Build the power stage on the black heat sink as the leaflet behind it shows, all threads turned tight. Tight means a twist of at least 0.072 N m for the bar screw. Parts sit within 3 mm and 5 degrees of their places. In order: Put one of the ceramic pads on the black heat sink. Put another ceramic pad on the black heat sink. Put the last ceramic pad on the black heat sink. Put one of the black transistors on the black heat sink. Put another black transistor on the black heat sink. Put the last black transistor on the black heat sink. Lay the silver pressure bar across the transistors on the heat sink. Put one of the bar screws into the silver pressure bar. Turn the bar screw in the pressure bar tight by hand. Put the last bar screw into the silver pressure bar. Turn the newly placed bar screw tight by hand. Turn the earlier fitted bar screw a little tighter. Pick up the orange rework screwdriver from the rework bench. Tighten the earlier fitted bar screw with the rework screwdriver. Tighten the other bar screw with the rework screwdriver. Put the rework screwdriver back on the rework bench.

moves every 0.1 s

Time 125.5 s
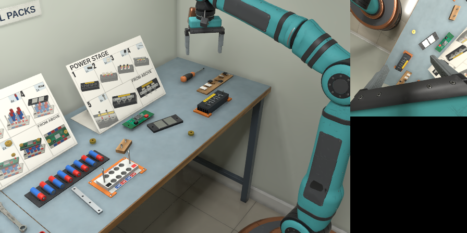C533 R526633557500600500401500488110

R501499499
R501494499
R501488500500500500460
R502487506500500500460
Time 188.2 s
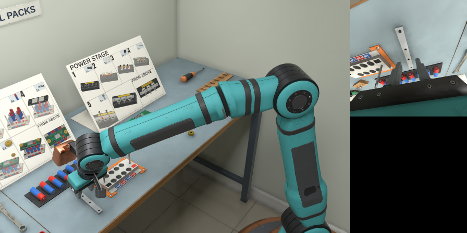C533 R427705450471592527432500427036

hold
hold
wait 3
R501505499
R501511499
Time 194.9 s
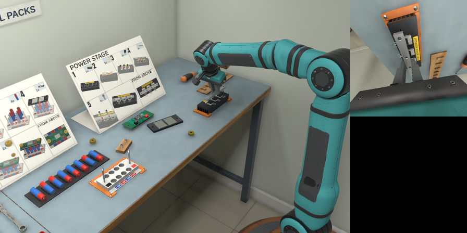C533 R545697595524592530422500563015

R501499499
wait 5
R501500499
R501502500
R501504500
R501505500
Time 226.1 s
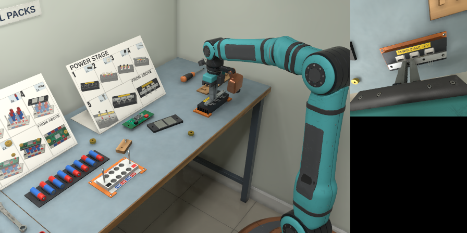C533 R541702590501600500568500574008

hold
hold
hold
R501498499500499500510
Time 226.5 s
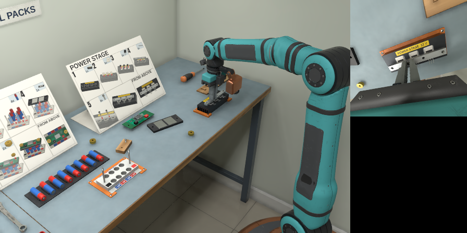C533 R541702590500600500571500570008

R501498499500500500507
hold
hold
R501499500500496500500
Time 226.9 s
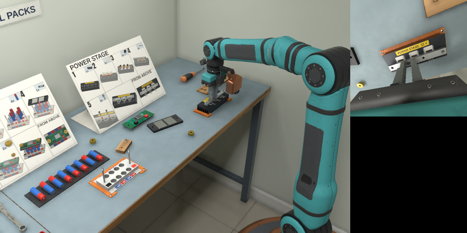C533 R541702590500600500571500570015

R501499500500477500500
R501499499500456500500
R501499499500441500500
R500499499500436500500
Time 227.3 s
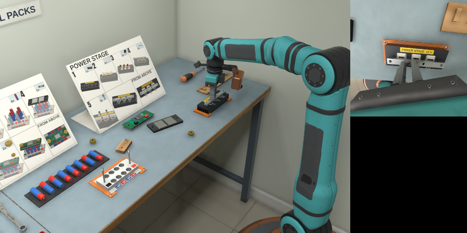C533 R541702590500600500525500597015

R500499499500435500500
R501499499500435501500
R501498499500435501500
R501498499501435500500
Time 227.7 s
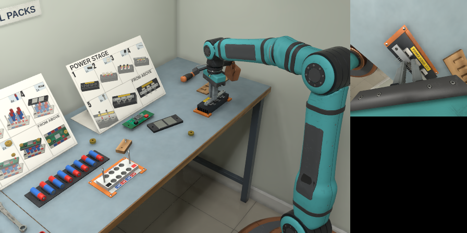C533 R541702590500600499446501584015

R501498499501435500500
R501499499501436500500
R501499499500436500500
R501499499500436500500
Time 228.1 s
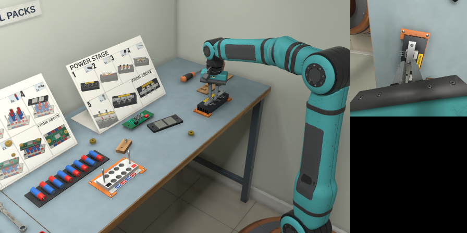C533 R541702590500600500402500519015

R501499499500435500500
R501499500500435501500
R501499500500435501500
R501498499500435500500
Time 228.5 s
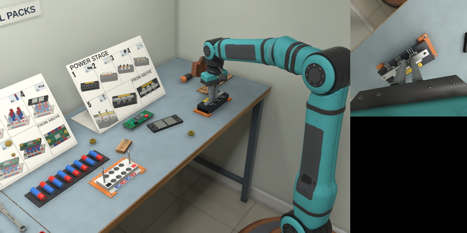C533 R541702591500600500419500441015

R501498499500436500500
R501498499500436500500
R501499500500436500500
R501499499500435500500
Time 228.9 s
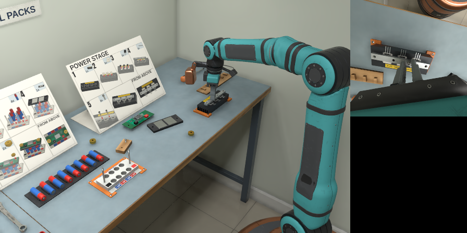C533 R541702591500600500487500401015

R501499499500435500500
R501499499500435500500
R500499499500435500500
R500499499500435500500
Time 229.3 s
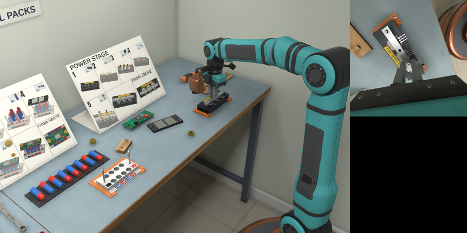C533 R541702590500600501564501423015

R501498499500436500500
R501498500500436500500
R501499500500435499500
R501499499500435499500
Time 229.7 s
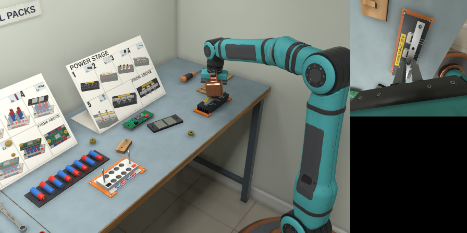C533 R541702591500600500600500493015

R501499499500446499500
R501498499500467500500
R500499499500487500485
R500499499500497500500
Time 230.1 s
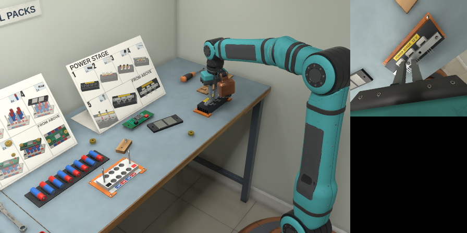C533 R541702590500600500595500532008

hold
hold
R501499499500511500500
R501499499500532500500
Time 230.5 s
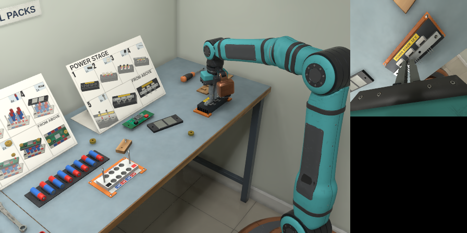C533 R541702590500600500597500525008

R501499499500551500500
R501499499500561500500
R501499499500564501500
R501499499500565501500
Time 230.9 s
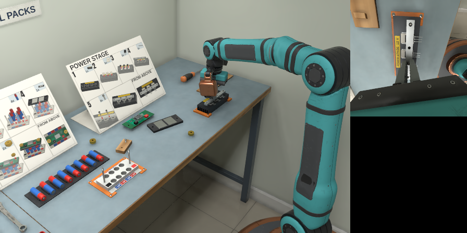C533 R541702590500600500588500452008

R501499499500565501500
R501499499500565500500
R501499499500564500500
R501499499500564500500
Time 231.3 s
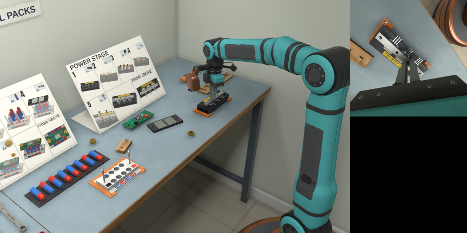C533 R541702590500600500525500403008

R501499499501564501500
R501499499501565500500
R501499499500565500500
R501499499500565500500
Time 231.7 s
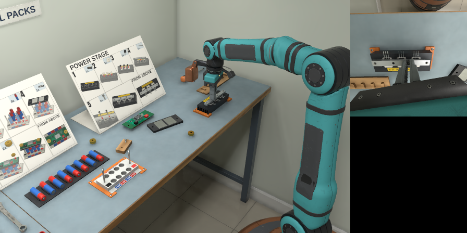C533 R541702591500600500447500415008

R501499499500565500500
R501499499501565500500
R501499499500564500500
R501499499500564500500
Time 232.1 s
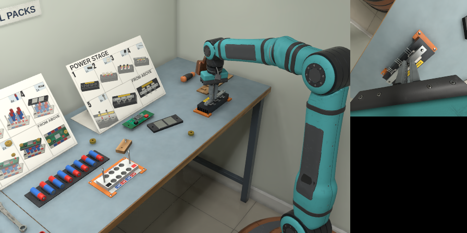C533 R541702591500600500402500481008

R501499499500564500500
R501498499500565500500
R501498499500565500500
R501498499500565500500
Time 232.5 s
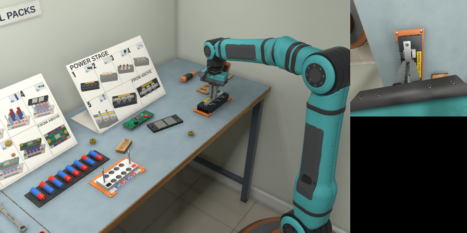C533 R541702591499600500419499558008

R501498499500565500500
R501498499500564500500
R501498499499564500500
R501498499499565500500
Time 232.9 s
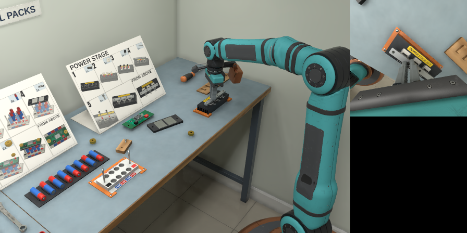C533 R541702591500600500486500599008

R501498499499565500500
R501498499500565500500
R501498499500563500500
R501498499500546500500
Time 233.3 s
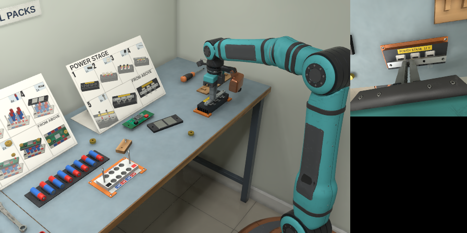C533 R541702590500600501562500579008

R501498499499524500500
hold
hold
hold
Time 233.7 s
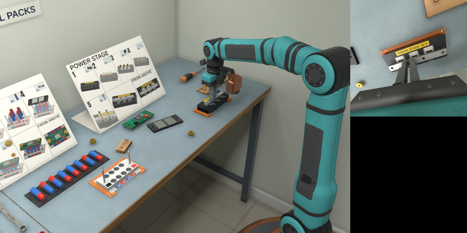C533 R541702590500600500571500571008

R501498499500500500510
R501498499500500500507
hold
hold
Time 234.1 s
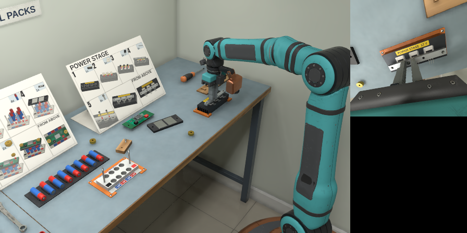C533 R541702590500600500571500571015

R501499500501492500500
R501499500501471500500
R501499499500451500500
R500499499500439500500
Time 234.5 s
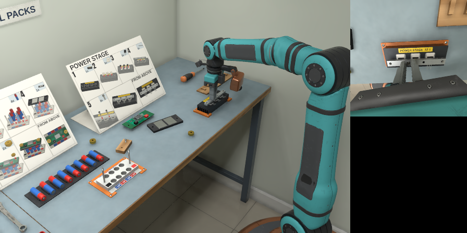C533 R541702591500600500538500592015

R500499499500436500500
R501499499500435500500
R501499499500435500500
R501499499500435500500
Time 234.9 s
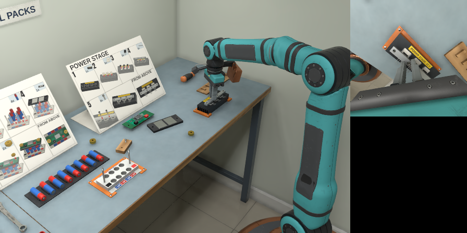C533 R541702591500600500459500591015

R501499499500436500500
R501498499500436500500
R501498499500436501500
R501498499500435501500
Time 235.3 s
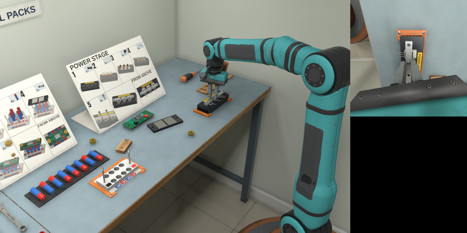C533 R541702590500600499406500533015

R501499499501435501500
R501499499501435500500
R501499499500436500500
R501499500500436500500
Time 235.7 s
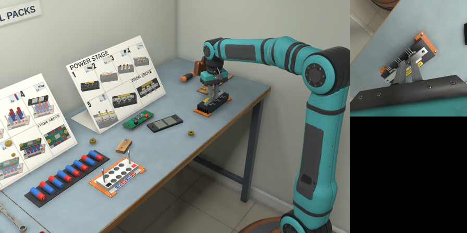C533 R541702590500600500411500454015

R501499500500436500500
R501498499500435500500
R501498499500435500500
R501499499500435500500
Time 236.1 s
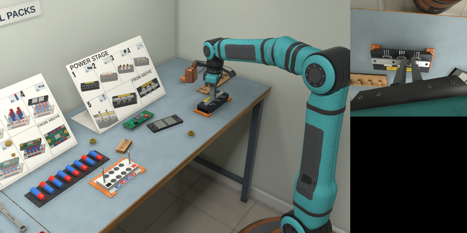C533 R541702590500600500473500404015

R501499499500436500500
R501499499499436500500
R500499499499435500500
R500499500500435500500
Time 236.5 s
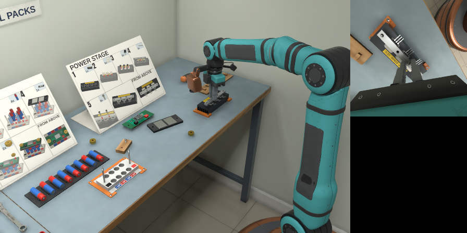C533 R541702590500600500552500414015

R501498500500435500500
R501498499500436500500
R501499499500436500500
R501499499500436500500
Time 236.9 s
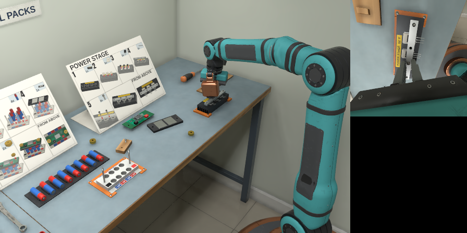C533 R541702590500600500598500478015

R501499499500436500500
R501499499500451500500
R501499499500473499485
hold
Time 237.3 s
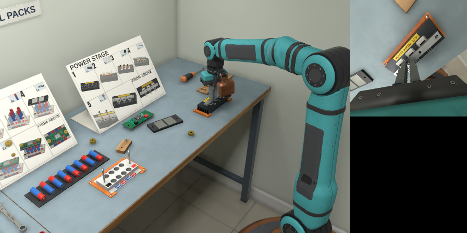C533 R541702590500600500595500532008

hold
hold
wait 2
R500498500500523501500
R500498500500547501500
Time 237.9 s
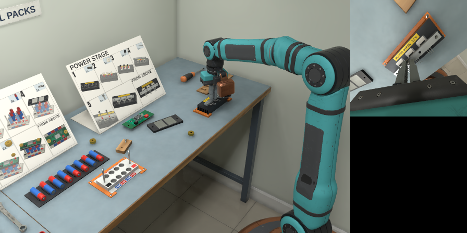C533 R541702590500600500597500525008

R500498500500563501500
R501499499500563500500
R501499499500550500500
R501499499500536500500
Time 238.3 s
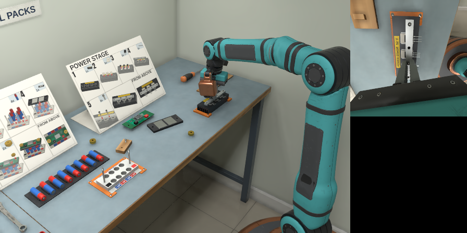C533 R541702590500600500588500453007

R501499499500488500500
hold
R501499499500481500500
hold
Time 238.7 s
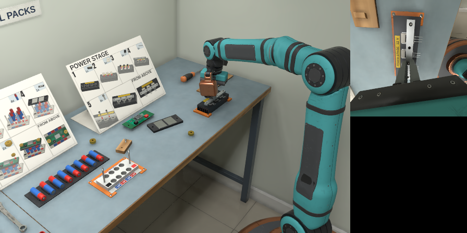C533 R541702590500600500592500462007

hold
R501499499500504500500
R501499499500508500500
R501499499500514500500
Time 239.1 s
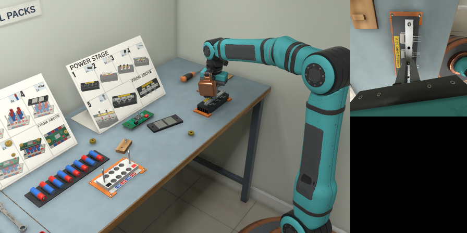C533 R541702590500600500590500456007

R501499499500518500500
R501499499500518500500
R501499499500515500500
R501499499500499500500
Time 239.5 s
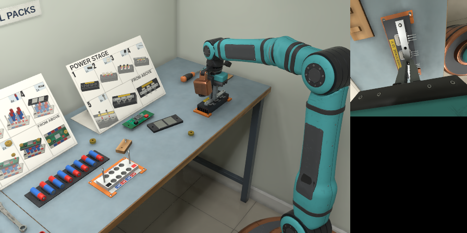C533 R541702590500600500579500439007

hold
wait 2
R501499499500500500500
hold
R501499499500503500500
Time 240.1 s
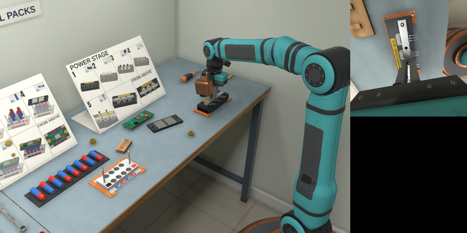C533 R541702590500600500583500444007

R501499499500507500500
R501499499500513500500
R501499499500517500500
R501499499500518500500
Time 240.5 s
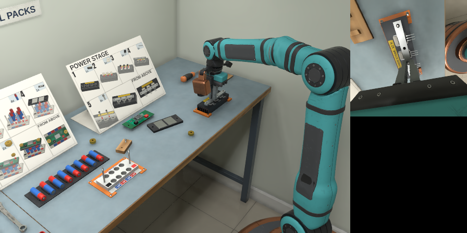C533 R541702591500600500575500434007

R501499499500515500500
R501499499500513500500
R501499499500512500500
R501499499500511500500
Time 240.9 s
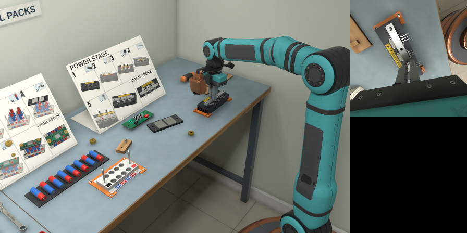C533 R541702591500600500562499421007

R501499499500511500500
R501499499500511500500
R501499499500512500500
R501499499500513500500
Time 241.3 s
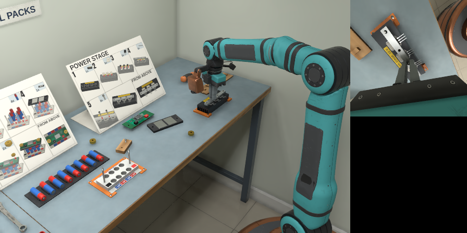C533 R541702591500600500550499414007

R501499499500513500500
R501499499500513500500
R501499499500513500500
R501499499500513500500
